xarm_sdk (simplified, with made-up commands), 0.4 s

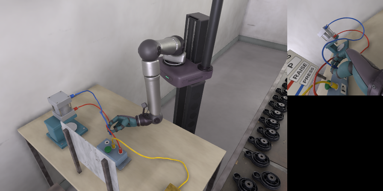R 568 237 108, 93 35 -13, 35 -94 -2, 9, tips 15 34 124, 24 57 125, 6 59 125, -10 43 56, -22 42 50. Base. Camera 736 955 861, -35 -72 -60, -90 45 -1
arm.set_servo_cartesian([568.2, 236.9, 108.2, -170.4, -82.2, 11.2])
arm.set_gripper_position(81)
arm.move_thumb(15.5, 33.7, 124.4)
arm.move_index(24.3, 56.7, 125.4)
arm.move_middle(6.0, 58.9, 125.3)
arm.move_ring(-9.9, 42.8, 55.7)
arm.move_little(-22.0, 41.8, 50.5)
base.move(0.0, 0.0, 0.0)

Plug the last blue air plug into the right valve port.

arm.set_servo_cartesian([595.6, 246.1, 95.9, -203.2, -85.4, 47.5])
arm.set_gripper_position(0)
arm.move_thumb(18.0, 56.2, 115.8)
arm.move_index(22.0, 46.5, 121.5)
arm.move_middle(5.5, 48.4, 120.5)
arm.move_ring(-10.0, 43.0, 55.6)
arm.move_little(-21.2, 41.0, 50.9)
base.move(-0.1, 0.0, 0.0)
